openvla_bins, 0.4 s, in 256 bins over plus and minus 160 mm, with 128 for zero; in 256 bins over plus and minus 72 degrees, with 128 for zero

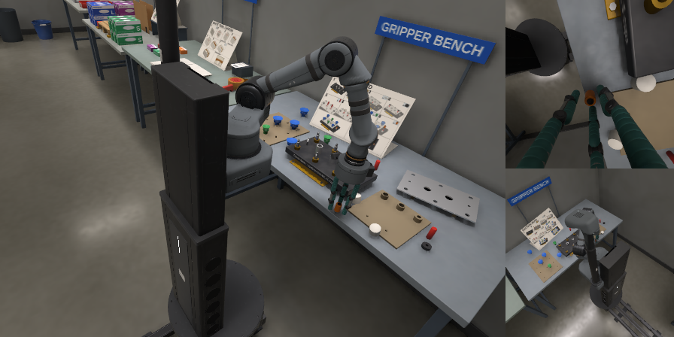R 306 134 1063, -8 80 59, 43 -51 75, 42. Base. Camera 748, 8 -80 -59

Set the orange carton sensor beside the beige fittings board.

128 128 128 128 128 128 30 128 128 128
